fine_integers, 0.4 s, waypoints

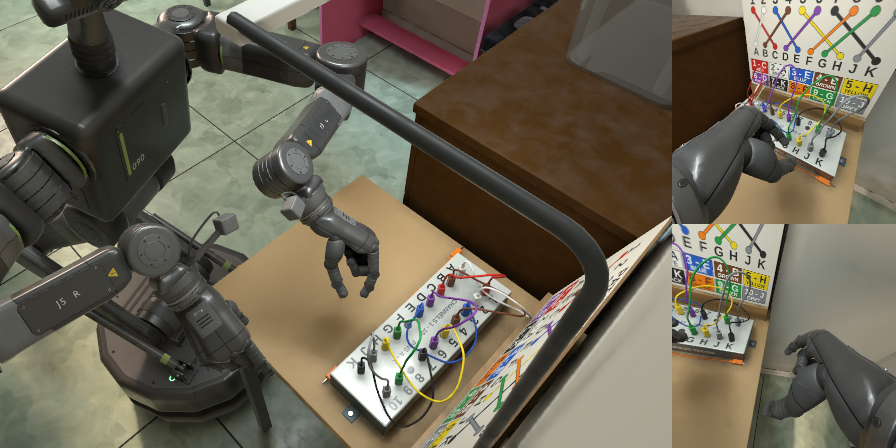R 461 -261 149, 21 28 -94, 80 -60 0, 55, tips 15 -1 124, 15 94 125, 6 44 74, -10 40 66, -22 39 59. L 564 -119 158, 22 -47 -85, -91 -42 0, 8, tips 15 -30 124, 15 -64 125, 6 -44 74, -10 -41 66, -21 -39 59. Base. Camera 714 -543 900, -24 57 -79, 92 39 0
46053,-26118,14915,-26405,-13109,-4740,5472,1511,-62,12417,1538,9436,12526,610,4386,7396,-981,3972,6566,-2173,3944,5944,56352,-11857,15801,23336,-14936,6603,835,1525,-3047,12401,1510,-6358,12546,637,-4405,7426,-994,-4075,6563,-2136,-3939,5915,0,0,0

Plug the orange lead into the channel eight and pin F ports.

46034,-26130,14958,-26413,-13107,-4741,5419,1506,-49,12419,1543,9457,12523,607,4385,7382,-992,3995,6480,-2156,3950,5925,55592,-11094,15801,23390,-14931,6557,811,1517,-3060,12401,1495,-6362,12539,615,-4409,7478,-997,-4080,6581,-2110,-3941,5916,8,-4,1
